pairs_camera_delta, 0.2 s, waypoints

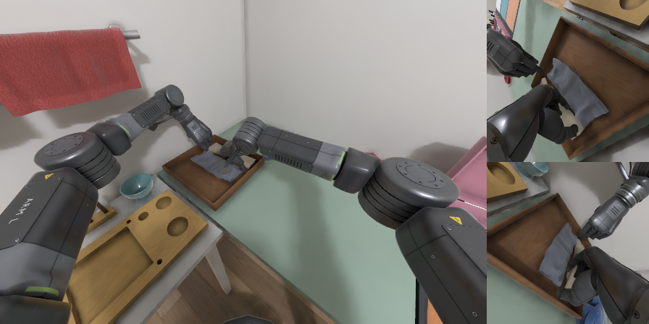R -28 12 606, 23 55 80, -78 -39 49, 20, tips 15 22 124, 15 71 125, 7 43 74, -10 40 66, -22 39 59. L -176 -71 692, 0 31 95, -74 -65 20, 21, tips 15 -22 124, 15 -72 126, 7 -44 75, -10 -40 66, -21 -39 60. Base. Head 12 32. Camera 1261, -3 -75 -66

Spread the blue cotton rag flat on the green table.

R: position x=+7 y=-6 z=+2 rotation rx=+0.0 ry=+0.1 rz=+0.7 grip=-1 thumb thumb_x=+0 thumb_y=+0 thumb_z=+0 index index_x=+0 index_y=+0 index_z=+0 middle middle_x=+0 middle_y=+0 middle_z=+0 ring ring_x=+0 ring_y=+0 ring_z=+0 little little_x=+1 little_y=+0 little_z=+0 | L: position x=+0 y=+0 z=+0 grip=-1 thumb thumb_x=+0 thumb_y=+0 thumb_z=+0 index index_x=+0 index_y=+0 index_z=+0 middle middle_x=+0 middle_y=+0 middle_z=+0 ring ring_x=+0 ring_y=+0 ring_z=+0 little little_x=+0 little_y=+0 little_z=+0 | base forward=+0 left=+0 turn_left=+0.0
